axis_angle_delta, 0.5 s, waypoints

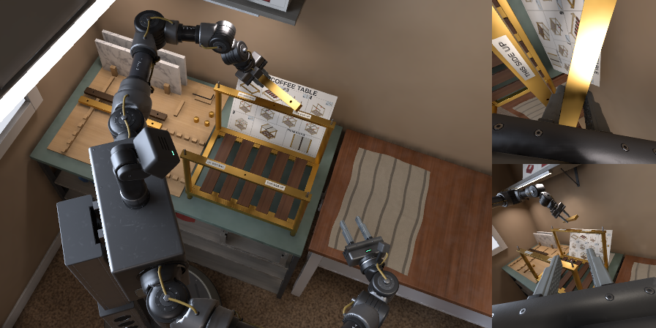R 626 -149 526, 1 99 -14, 100 -1 -1, 40. L 584 504 417, 57 -5 -82, 77 39 51, 30. Base. Camera 97 -563 1849, 19 45 -87, 95 -30 5

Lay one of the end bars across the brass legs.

right position: 0.0 -0.1 0.0
left position: 6.3 -17.4 2.0; rotation: 0.32 0.36 -0.88 32.7; gripper: 0.0
base: 0.0 0.0 0.0
